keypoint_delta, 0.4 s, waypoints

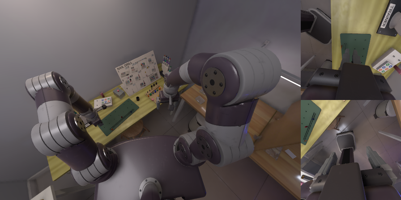R 97 562 322, 0 100 0, 99 0 14, 94. L -365 764 287, 0 100 0, -61 0 79, 12. Base. Camera 1677, 0 84 54, 100 0 0

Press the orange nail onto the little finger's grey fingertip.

R501500500499500500499500500 L550559485501501500501501500 B500500500
